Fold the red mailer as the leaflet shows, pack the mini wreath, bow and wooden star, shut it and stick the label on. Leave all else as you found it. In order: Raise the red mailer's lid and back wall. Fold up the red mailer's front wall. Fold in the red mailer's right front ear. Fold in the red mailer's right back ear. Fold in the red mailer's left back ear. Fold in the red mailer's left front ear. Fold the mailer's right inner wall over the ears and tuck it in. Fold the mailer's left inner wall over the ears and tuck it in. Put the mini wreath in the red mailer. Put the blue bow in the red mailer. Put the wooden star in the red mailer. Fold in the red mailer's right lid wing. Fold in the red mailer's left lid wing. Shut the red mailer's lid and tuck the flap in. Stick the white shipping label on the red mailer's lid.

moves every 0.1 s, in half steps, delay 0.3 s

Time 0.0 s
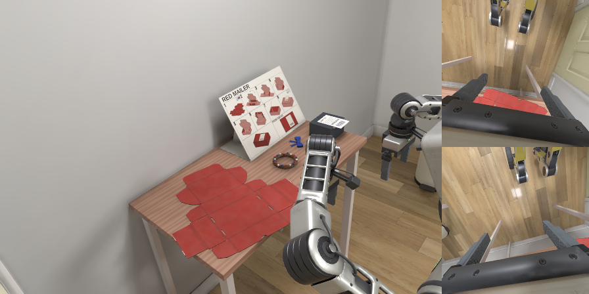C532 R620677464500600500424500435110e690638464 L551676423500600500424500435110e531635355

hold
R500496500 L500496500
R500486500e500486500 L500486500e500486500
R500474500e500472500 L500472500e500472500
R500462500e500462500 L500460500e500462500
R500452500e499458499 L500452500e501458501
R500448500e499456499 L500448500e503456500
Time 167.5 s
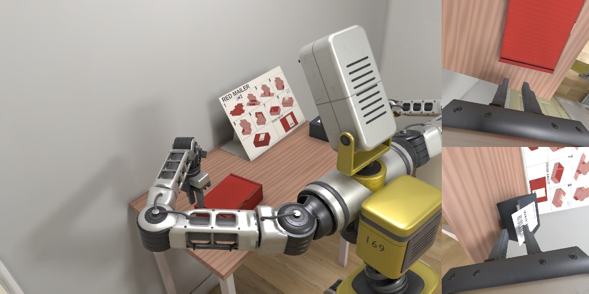C532 R617697573441557557459418540031e685643483 L464687457500600500578500438028e454638386

hold
L501500499
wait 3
R491500510500502500500
R483498519
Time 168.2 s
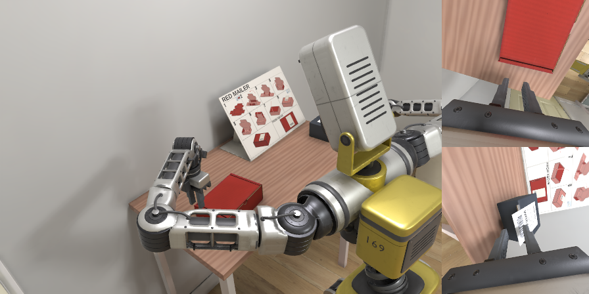C532 R617697573441557557459418540031e685643483 L464687457500600500578500438028e454638386

R481500521
R487498518
R492488509
R499480501
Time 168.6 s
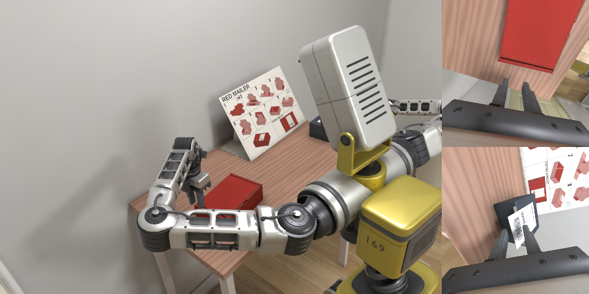C532 R615696575442557558459418541031e684643485 L464687457500600500578500438028e454638386

R501484499
R500494500
hold
R500502500500500500469
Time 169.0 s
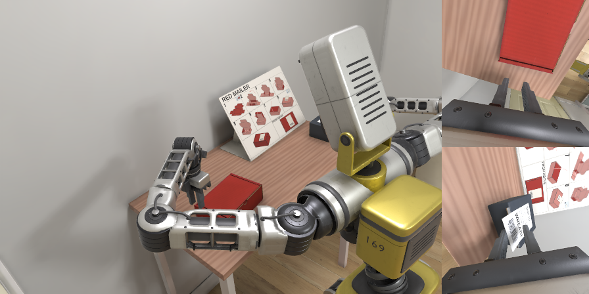C532 R614694577442557558460418541031e683644487 L464687457500600500578500438028e454638386

hold
R500500500
hold
hold
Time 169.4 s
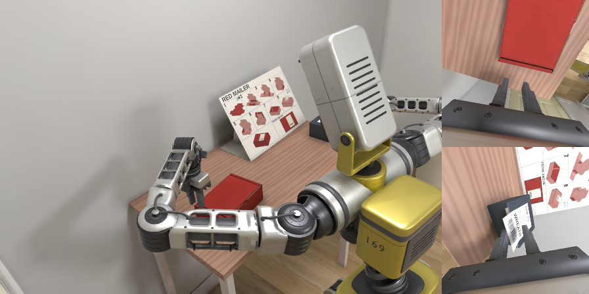C532 R614694577442557558460418541013e683644486 L464687457500600500578500438028e454638386

hold
R497468503
R490432505
R476406500
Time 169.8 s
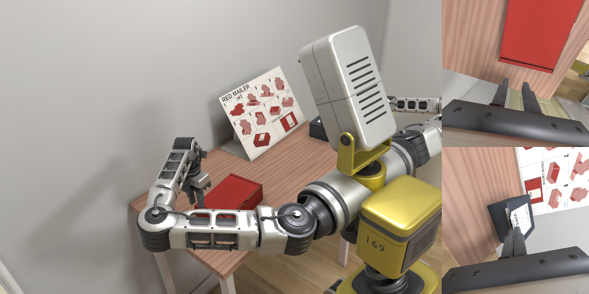C532 R614693577442557558459418541000e683644486 L464687457500600500578500438028e454638386

R461400489
R433420472500498500500
R408448455500496500500
R395468443
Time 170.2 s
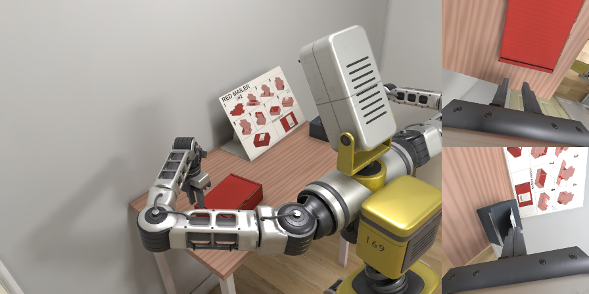C532 R610679577442557558459418541000e683643486 L464687457500600500578500438028e454638386

R393480439501496501500
R393488439
R393492439499496501500
R393496436499496501500e445524561
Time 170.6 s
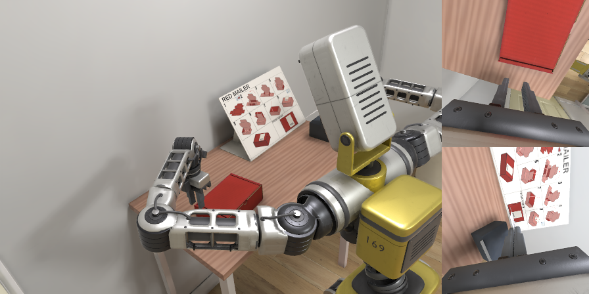C532 R591668567441558557458418540000e680645491 L464687457500600500578500438028e454638386

R395498435500496500500e437520561
R395500435500496500500e421520564
R395502435500496500500e408522563
R396502433
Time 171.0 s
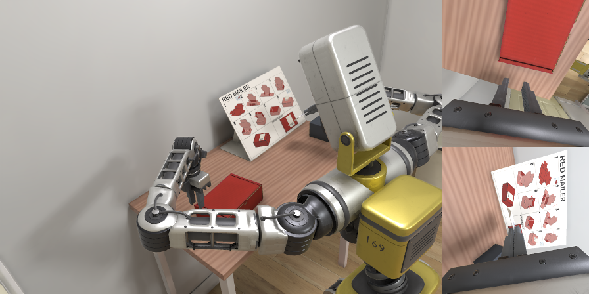C532 R568667554439557555458418538000e671650502 L464687457500600500578500438028e454638386

R399504430500496500500
R400504429
R403506426
R404506421500496500500
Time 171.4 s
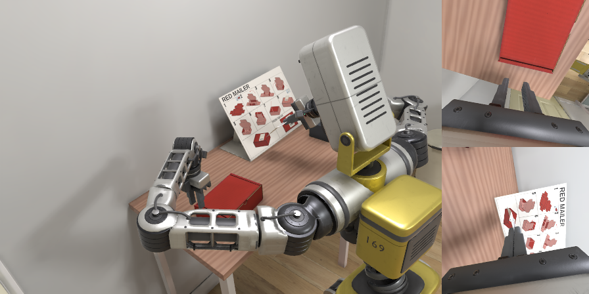C532 R545667539438557554457418537000e651655515 L464687457500600500578500438028e454638386

R407508418
R412508415
R416510411
R421514405500498500500
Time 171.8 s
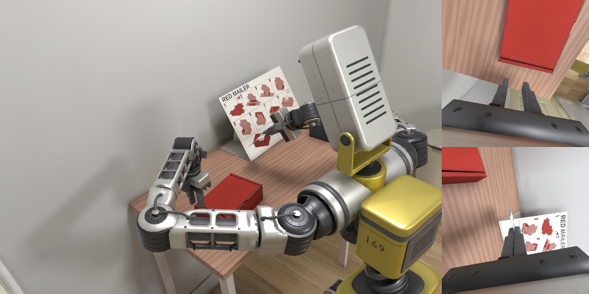C532 R527668525437557552456418537000e625658522 L464687457500600500578500438028e454638386

R428516400e388492469
R434516397e393470463
R440516400e404448460
R450514415e423440460 Le500496500
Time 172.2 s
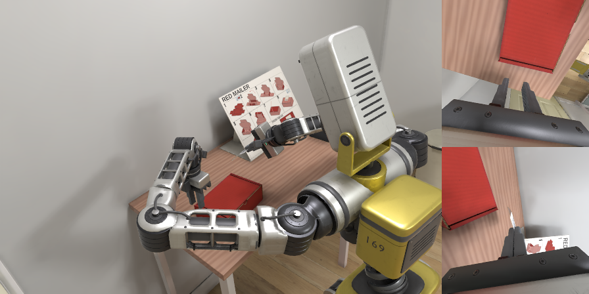C532 R507671503437558552455418536000e598659520 L464687457500600500578500438028e454638386

R464512435e443460468
R481508467e471486479
R494502489e491498495
Re500502503
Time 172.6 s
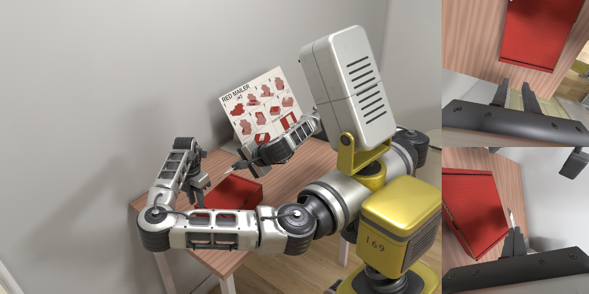C532 R495674484436557552455418536000e578649511 L464687457500600500578500438028e454638386

hold
R500502500
R499512501
R497524500
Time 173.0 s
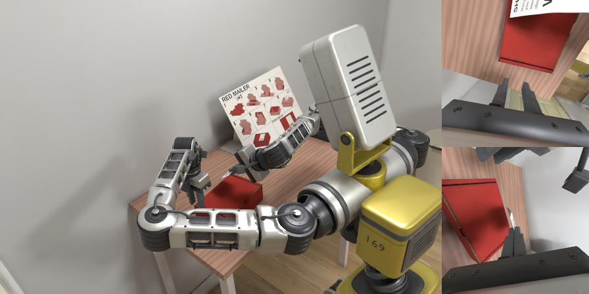C532 R493675481436557552455418536000e574647508 L464687457500600500578500438028e454638386

R499530499
R501528496
R511530491500498503500e504498504
R518532486502498504500e500484503 L504500504
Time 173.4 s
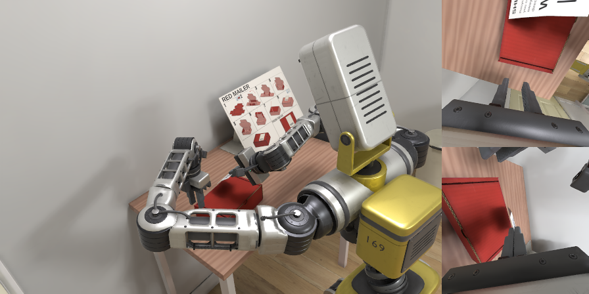C532 R493678481436558552455418536000e574649508 L464687457500600500578500438028e454638386

R519534485504500504500e496482499 L523498526
R516536485505500507500e490486493 L542498554
R515540489505500507500e490488493 L564502579
R512538492504500504500e490486491 L576504592501500499500
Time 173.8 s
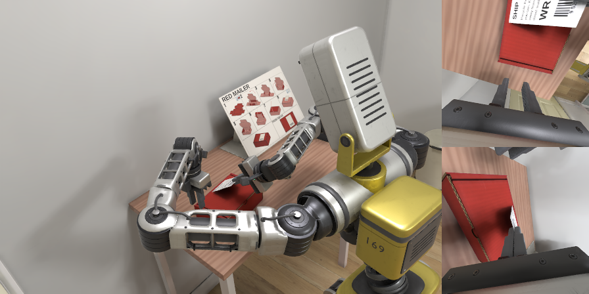C532 R496685479435556552457417535000e574649508 L465687457500600500578500438028e454638386

R507532495503500503500e488488489 L580510596e531498609
R503524497501500501500e490490491 L575520590
R501510499 L550538558
R500506500500500500500 L521558524
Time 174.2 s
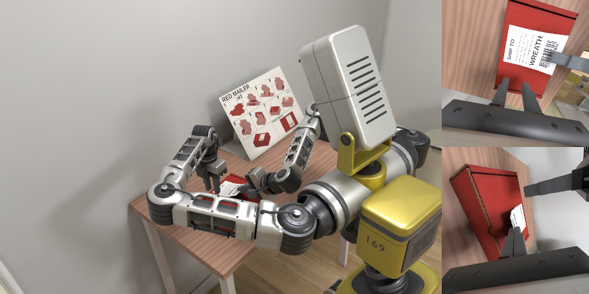C532 R498693476433551554460414532000e572646507 L479688475500600500578500438028e456636403

L502552507
L500536503
L500518500
hold
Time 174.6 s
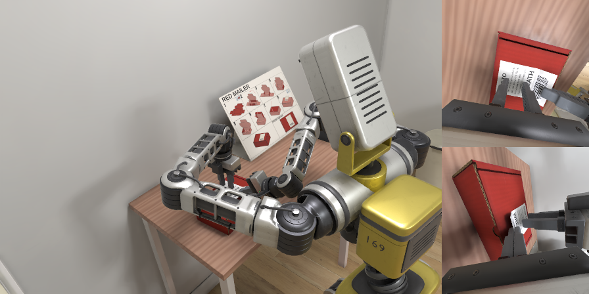C532 R499695476432550554461413531000e571645506 L487697485500600500578500438028e461638418

hold
R497494503500500500516
R495488506
hold
R500496500
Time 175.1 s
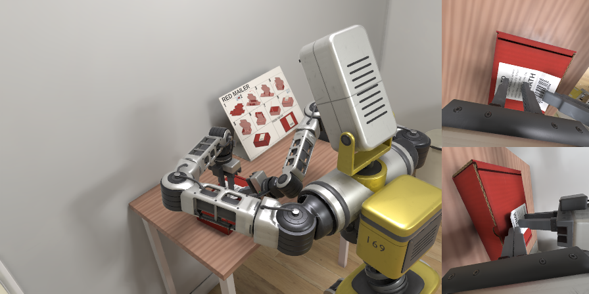C532 R499695476432550554461413531000e571645506 L487698486500600500578500438028e461640418

R515496489
R531492477500500500504e496480496
R545484474e492454488
R550478486500502500509e499438489
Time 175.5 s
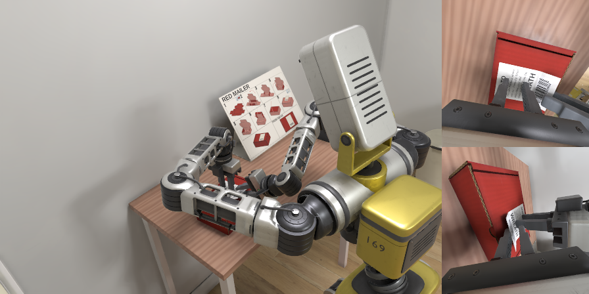C532 R498693477432550554461413531016e571644506 L488698486500600500578500438028e461640418

R554470527497508497500e532444513 L500502500
R555464568493514493510 L501488499
R551462587491518492500 L514480488
R549462590492518490508 L526478477
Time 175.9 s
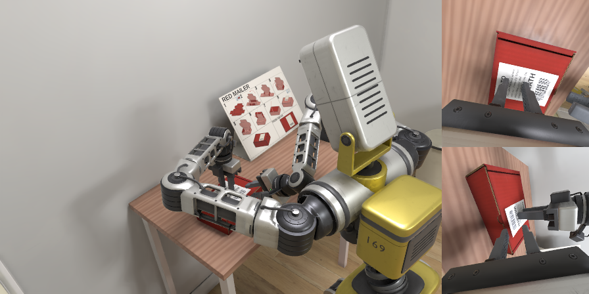C532 R508689473433550554461413531029e570636504 L488698486500600500578500438028e461640418

R544464591494516492500 L533494473
R539468594493514493508 L531510474
R536470597493514493500 L520522483
R530472595493514493505 L507524493
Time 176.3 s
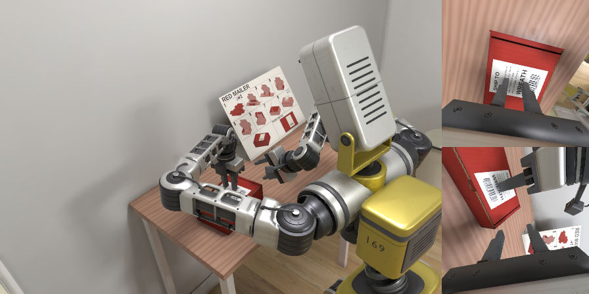C532 R519681491443557559461418541047e587628513 L491695483500600501578500438028e461638417

R524476581494512495500 L501522499
R519482560496508496500e544494502 L500520500
R507492534e523492499
R502500513500502500500
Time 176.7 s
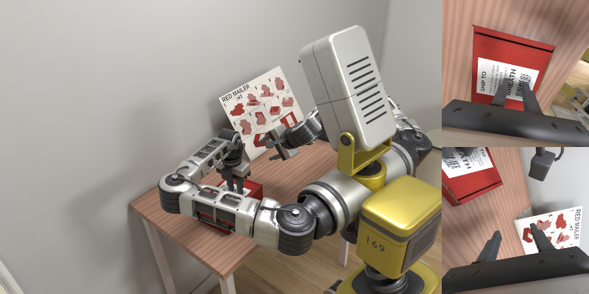C532 R526675511452563561461422550060e608625519 L495698480500600501578500438028e460639416

hold
R499500501
L500518500
L500498500
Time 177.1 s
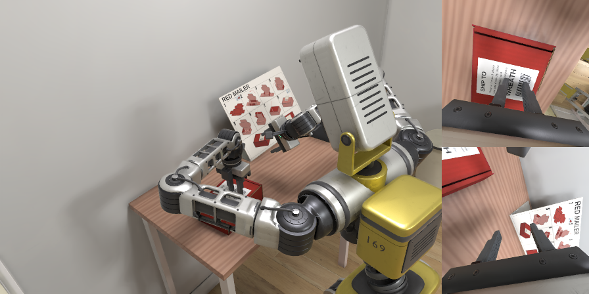C532 R528673517454564561462423552060e614624519 L495698480500600501578500438028e460639416

L497472497
L485436489
L472412477501500501511
L455420460500500500500
L442438448500500500516e482474433
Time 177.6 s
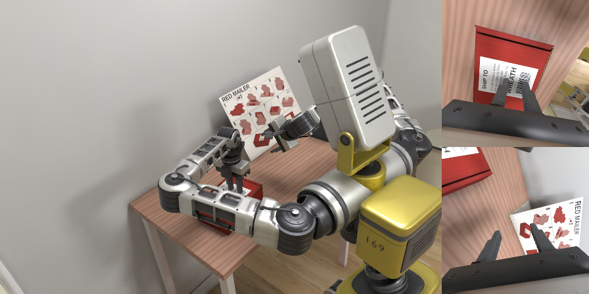C532 R528673517454564561462423552060e614624519 L494694479500600500578500438028e460639416

L432456438
L431466436500500500507
L442476445
L457482458
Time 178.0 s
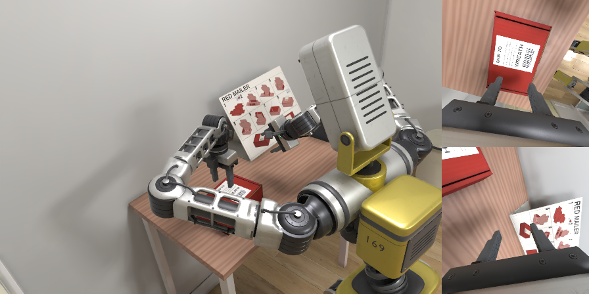C532 R528673517454564561462423552060e614624519 L484678470500600501578501438053e458632405

L476490479
hold
hold
hold
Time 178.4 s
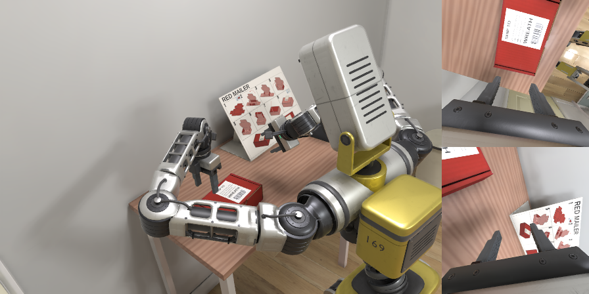C532 R528673517454564561462423552060e614624519 L473673459500600501578500438060e455632391

hold
hold
hold
hold
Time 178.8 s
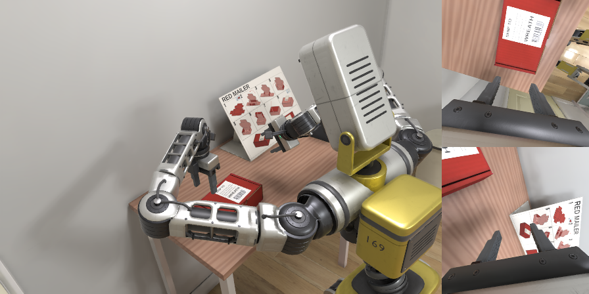C532 R528673517454564561462423552060e614624519 L473673459500600501578500438060e455632390

hold
hold
hold
hold
